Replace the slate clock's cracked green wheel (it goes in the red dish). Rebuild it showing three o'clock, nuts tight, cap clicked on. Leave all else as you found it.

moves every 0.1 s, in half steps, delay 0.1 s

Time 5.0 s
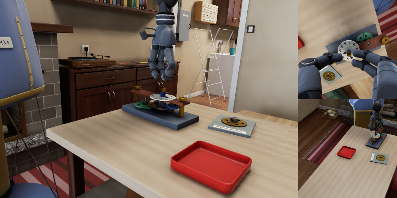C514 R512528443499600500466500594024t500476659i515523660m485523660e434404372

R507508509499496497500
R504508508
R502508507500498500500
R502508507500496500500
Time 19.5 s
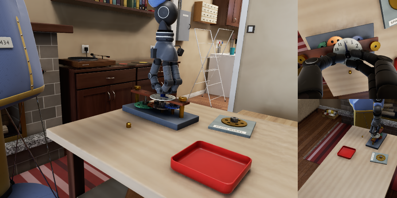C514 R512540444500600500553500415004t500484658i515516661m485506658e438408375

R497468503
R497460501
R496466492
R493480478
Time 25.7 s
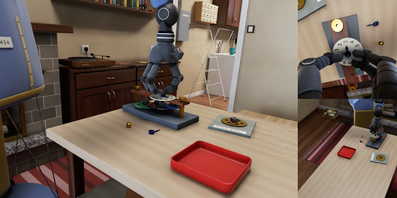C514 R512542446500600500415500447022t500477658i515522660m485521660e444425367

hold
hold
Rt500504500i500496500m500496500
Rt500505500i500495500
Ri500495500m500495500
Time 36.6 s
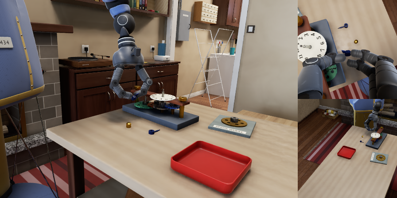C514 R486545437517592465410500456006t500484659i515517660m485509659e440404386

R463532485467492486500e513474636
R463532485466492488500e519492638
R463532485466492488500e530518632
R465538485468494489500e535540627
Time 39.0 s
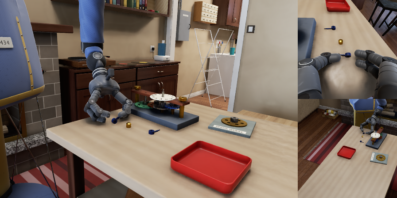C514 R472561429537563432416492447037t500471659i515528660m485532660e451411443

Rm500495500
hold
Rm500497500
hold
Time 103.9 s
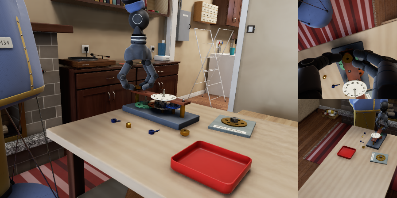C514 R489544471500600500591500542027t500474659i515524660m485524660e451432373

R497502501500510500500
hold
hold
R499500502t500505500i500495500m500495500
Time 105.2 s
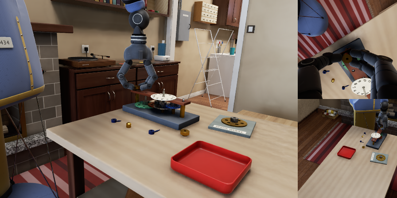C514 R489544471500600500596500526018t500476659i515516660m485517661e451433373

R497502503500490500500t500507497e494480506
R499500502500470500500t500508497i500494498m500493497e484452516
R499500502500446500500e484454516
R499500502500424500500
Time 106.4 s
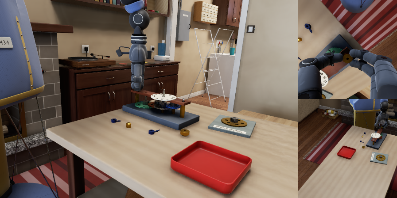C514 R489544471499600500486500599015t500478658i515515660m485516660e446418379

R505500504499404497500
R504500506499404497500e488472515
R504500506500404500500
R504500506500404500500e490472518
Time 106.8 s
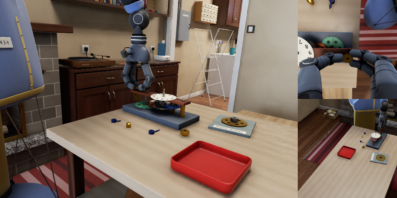C514 R489544471500600500429500570014t500479658i515515660m485516660e445414381

R504500508498404499500
R502500507498404499500e488470521
R502500507500404500500
R502500507501404498500e484470520
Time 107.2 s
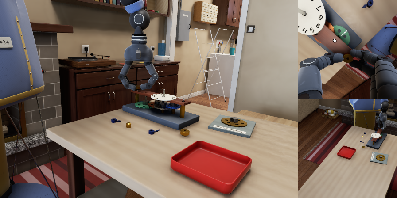C514 R489544471500600500400500494014t500479658i515516660m485516660e442408386

R501500509501404498500
R501500509498404499500
R501500509500404500500e485470524
R499500508500404500500e482468526
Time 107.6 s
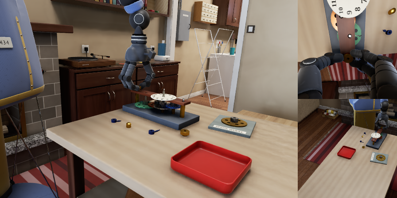C514 R489544471500600500431500428014t500479658i515516660m485516660e440402390

R499500508501404498500e485472524
R499500508501404498500e485472524
R498502506500404500500t500504498i500492496m500492496e484474526
R498500506498404499500
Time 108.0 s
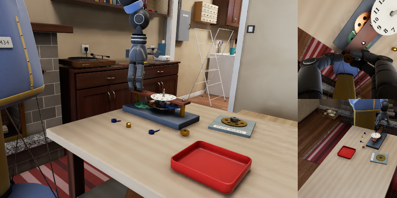C514 R489544471500600500497500400014t500480658i515516660m485517660e436395396

R498500506500404500500
R498500506500402500500e484474526
R498500506501402498500
R498500506501404498500e482474534
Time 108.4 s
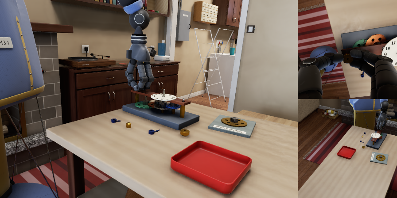C514 R489544471500600500566500425014t500479658i515516660m485516660e433390402

R498500506500430500500
R497500508498470499500
hold
R500500506500500500500
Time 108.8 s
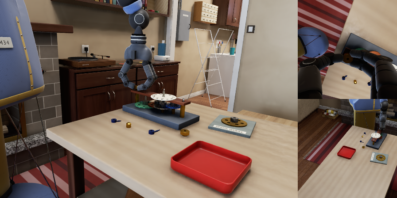C514 R489544471500600500594500466014t500479658i515515659m485516660e430386407

hold
Ri500494497
Rt500503499i500497499m500497499
R497500508500502500500t500499500i500501500m500501500
R497502508500510500500t500498500i500502500m500502500e507510486
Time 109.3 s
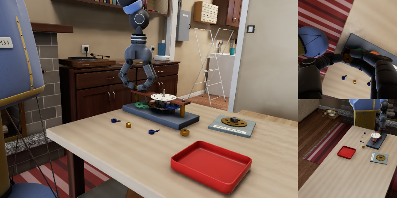C514 R489544471500600500594500467015t500478659i515515660m485516660e430386407

R500502506500522500500t500497500i500503500m500503500e519526464
R500504506500548500500t500496500i500503500m500503500e534554435
R501504504500578500500t500496500i500507500m500505500e534558434
R499502502500594500500t500499500m500504499
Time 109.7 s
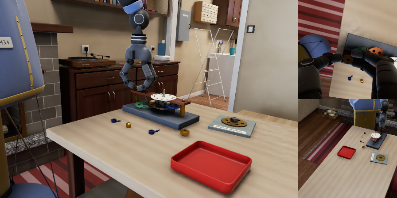C514 R489544472500600501582501443023t500475659i515519660m485522661e434392399

R498500506498598499500i500504500m500504499
R498500506498600499500m500501500
R501502504500598500500e513528475
R502502501502598501500
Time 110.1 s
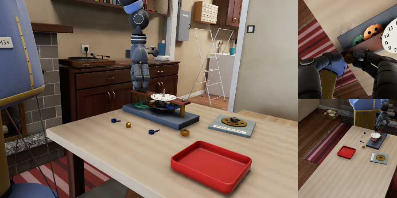C514 R489544472500600500520500402028t500474659i515524660m485525660e439401391

R502500501500598500500
R500502500500598500500e510524482
R499502502500598500500
R499500502500596500500
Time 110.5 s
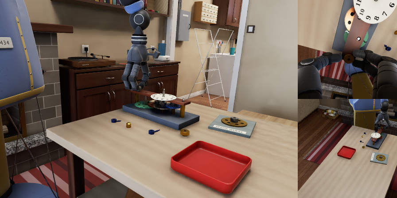C514 R489544471500600500447500415027t500474659i515524660m485525660e442407386

R500502500500596500500e510524484
R500502500500594500500
R499502502500592500500
R499500502500594500500e509522486
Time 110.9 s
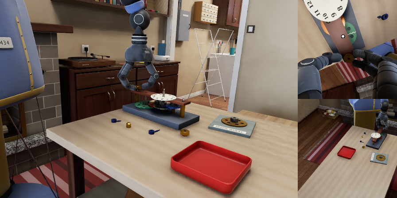C514 R490544471500600500404500473027t500474659i515524660m485524660e444413382

R498500499500594500500
R498500499500592500500e507522486
R498502499499592502500e503512491
R497502501502588501500e501504498
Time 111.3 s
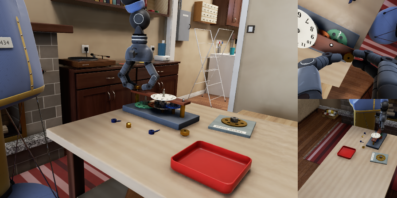C514 R490544471500600500410500544027t500474659i515524660m485524660e446418379

R495502502500586500500
R496502501500590500500e506518489
R497502501500592500500
R497500501500592500500
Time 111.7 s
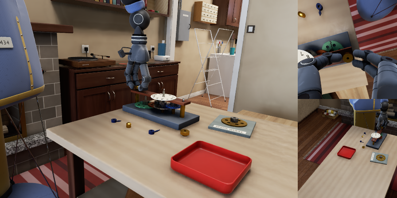C514 R489544471500600500451500587027t500474659i515524660m485524660e447421377

R497502501500594500500e505520487
R497500501500594500500
R495500502500592500500e506520489
R497502503502592501500
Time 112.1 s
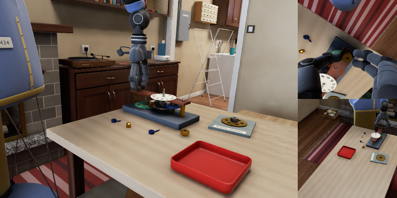C514 R489544471500600500530500596027t500474659i515524660m485524660e449427375

R497502503502594501500e505520491
R497502503500594500500
R497500503500592500500
R498500506500584500500e504516495
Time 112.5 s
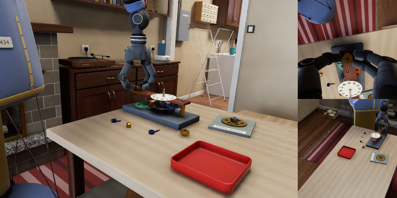C514 R489544471500600500585500552027t500474659i515524660m485524660e451432373

R499502504500550500500
hold
hold
R497500501t500501500i500499500m500499500
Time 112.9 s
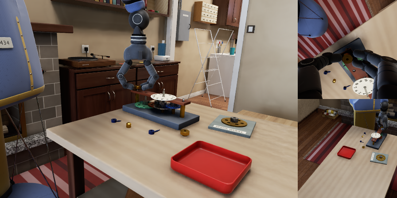C514 R489544471500600500597500523027t500474659i515524660m485524660e451434372

Rt500505500i500495500m500495500
Rt500505500
Rt500499500i500495500m500495500
Rt500498500i500495500m500495500
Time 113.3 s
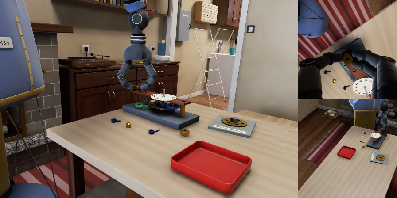C514 R488544471500600500597500524021t500477659i515520660m485520660e451434372

Ri500495500m500495500
Ri500495500m500500499
Rt500503499i500500499m500499499
Rt500506497i500499498m500497498
Rt500507497i500497498m500495498
Rt500505498i500497498m500496498
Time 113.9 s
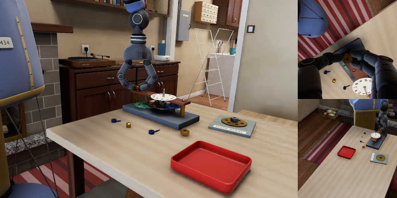C514 R489544471500600500597500524018t500477658i515517660m485518660e451434372

R499500502500488500500t500505498i500496498m500495498e491474507
R499500502500466500500i500496499e484450516
R499500502498440499500t500506498m500495498
R500500500498420499500e490470509
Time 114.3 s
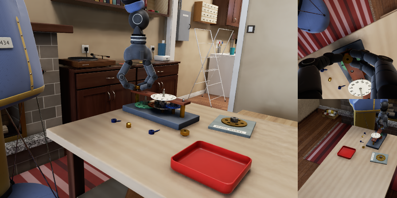C514 R489544471500600500591500541016t500477658i515515659m485517660e450429374

R500500500500412500500t500507497i500496498m500494498
R501500503500408500500e489474507
R502500501500406500500t500508497i500495498m500494498
R501500503498406499500e490474511
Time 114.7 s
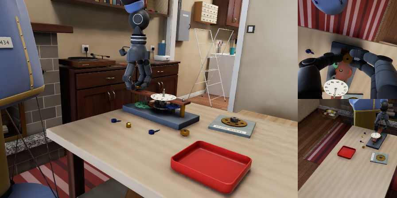C514 R489544471500600500544500590015t500478658i515515659m485516660e448423376

R502500501498406499500
R503500503500410500500
R503502503500414500500
R503500503498412499500
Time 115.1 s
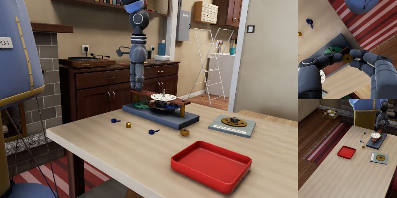C514 R489544471500600500484500599015t500478659i515515660m485516660e446419378

R502500505498406499500
R504502506500404500500
R504500506500404500500e491474514
R502500505498404499500
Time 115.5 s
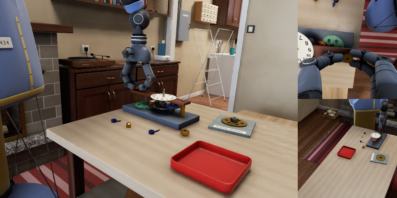C514 R489544471500600500423500564014t500479659i515516660m485516660e445415380

R502502507498404499500e489470519
R502500507500404500500
R502500507500404500500e487472519
R502502507498404499500
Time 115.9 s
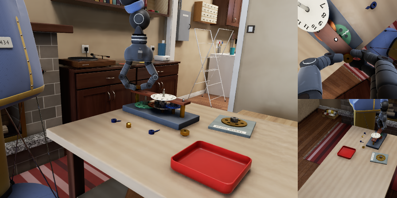C514 R489544471500600500400500496014t500479659i515516660m485516660e443409384

R502502507499404497500i500492497e486470522
R501500509501402498500
R499500508500402500500
R500502506500404500500e485470524
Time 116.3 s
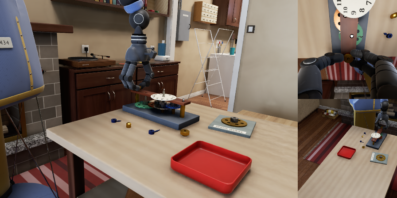C514 R489544471500600500437500423014t500480658i515517660m485517660e440403389

R500502506500404500500
R497502508498404499500
R500500506500404500500
R498502506500402500500e482472526
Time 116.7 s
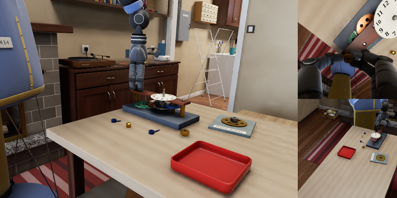C514 R489544471500600500496500400014t500480658i515517660m485517660e437397395

R498502506501402498500
R498500506500404500500
R498502506500404500500e485472531
R500502506500404500500
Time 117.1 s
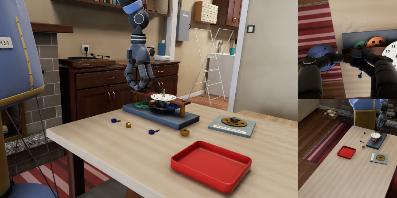C514 R489544471500600500572500430014t500480658i515516660m485517660e434391400

R500500506498432499500
hold
R500502506500494500500
hold
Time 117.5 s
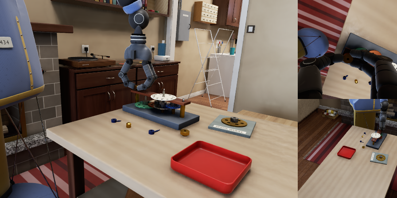C514 R489544471500600500593500463014t500479659i515515660m485516660e431387405

hold
R499502508500502500500t500506497i500494497
R499502508500506500500t500503499i500497499m500497499
R499502508500514500500t500499500i500501500m500501500
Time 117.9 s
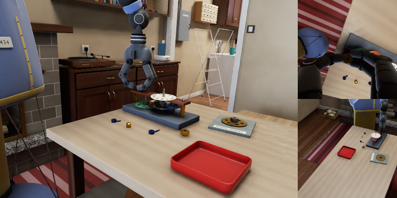C514 R489544471500600500593500464014t500479659i515515660m485516660e431387405

R501502509500528500500t500498500i500502500m500502500e514522473
R501502509500558500500t500497500i500503500m500502500e525540454
R502502507500586500500t500496500i500504500m500502500
R500502506500598500500t500496500i500507500m500504499
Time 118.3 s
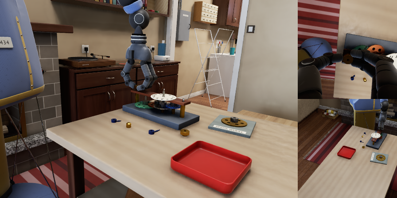C514 R489544472500600501576500435021t500476659i515518660m485521661e434392399

R498502506500600500500t500498500m500504499
R499502504500600500500e513526475
R499502502500600500500t500501500
R499500502500598500500
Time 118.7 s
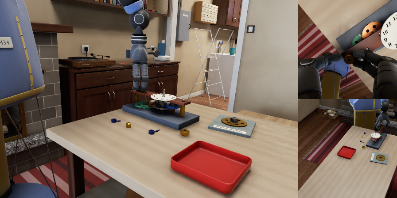C514 R489544472500600500510500400029t500474659i515524660m485525660e438399393

R499502502500598500500m500499500e514526479
R501502503500598500500
R502502501500596500500e511526481
R500502500500596500500m500499500
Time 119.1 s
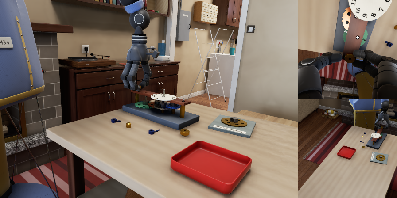C514 R490544472500600500438500421028t500474659i515525660m485525660e441405388

R499500502500598500500e511524481
R498500499500598500500
R497500501500598500500e509524482
R497504501502596501500
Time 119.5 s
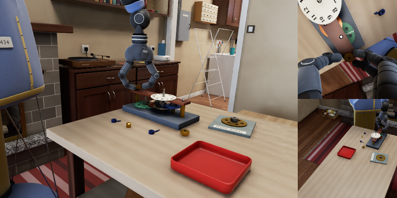C514 R490544471500600500401500485027t500474659i515525660m485524660e444411383

R500502500500594500500e508524484
R498502499499592502500
R497500501500590500500e507520487
R497500501500586500500e503508492
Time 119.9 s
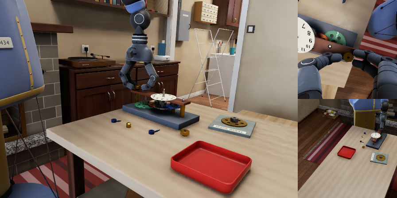C514 R490544471500600500416500554027t500474659i515525660m485524660e446417380

R496502501500588500500e499502496
R496502501500590500500
R497502501500592500500e507520487
R499500502502594501500
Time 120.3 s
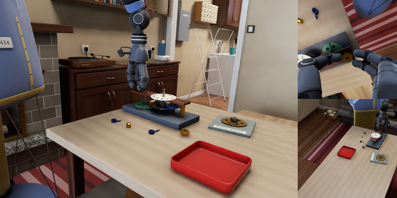C514 R489544471500600500462500592027t500474659i515525660m485524660e447420378

R497500503502594501500e507522487
R495502502500592500500
R497500503500592500500e505520491
R497502503500592500500
